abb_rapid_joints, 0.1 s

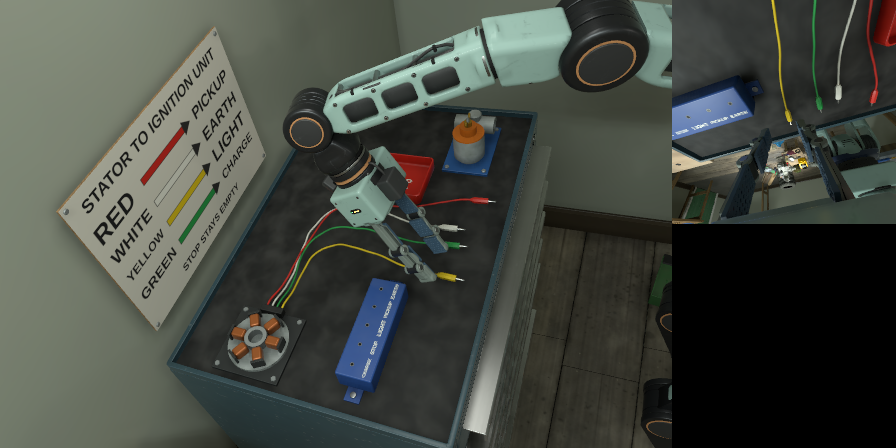R joints -27 63 -7 42 17 103 21, 509 289 1027, -50 0 -87, 3 -100 -1, 46. Torso joints 424. Camera 264 782 1742, 43 -53 -74, -88 -43 -20
MoveAbsJ [-27.5,63.4,-6.7,42.1,17.4,102.5,20.7], vmax, fine, tool0;
g_MoveTo 45.8;
Set_torso [423.8];

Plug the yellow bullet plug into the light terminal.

MoveAbsJ [-27.5,63.6,-6.8,42.1,17.3,102.5,20.7], vmax, fine, tool0;
